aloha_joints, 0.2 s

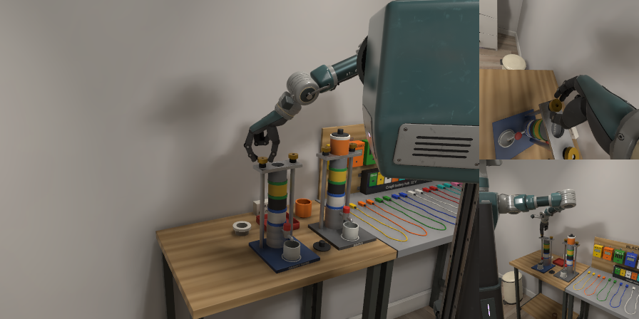R joints 66 114 -91 132 -124 36 -138, 337 -406 301, -1 0 -100, 99 -10 -1, 32, tips 15 23 124, 24 70 125, 6 70 125, -10 40 66, -21 39 59. Torso joints 856. Base. Camera 169 578 595, 22 -93 -29, -97 -23 -1
[1.159, 1.995, -1.582, 2.302, -2.158, 0.626, -2.411, 0.33, 0.015, 0.023, 0.124, 0.024, 0.070, 0.125, 0.006, 0.070, 0.125, -0.010, 0.040, 0.066, -0.021, 0.039, 0.059, 0.856, 0.000, 0.000, 0.000]

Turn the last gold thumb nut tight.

[1.159, 1.995, -1.582, 2.301, -2.158, 0.626, -2.409, 0.24, 0.015, 0.028, 0.124, 0.024, 0.067, 0.125, 0.006, 0.066, 0.125, -0.010, 0.040, 0.066, -0.021, 0.039, 0.060, 0.856, 0.000, 0.000, 0.000]
